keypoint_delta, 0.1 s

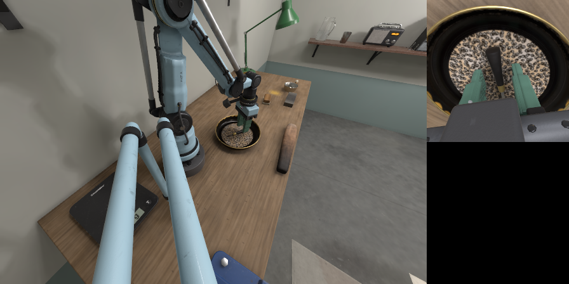R 136 422 507, 0 100 1, 39 1 -92, 37. Camera 468, 0 72 69, 100 0 0

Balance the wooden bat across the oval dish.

R528469488476500529522500470
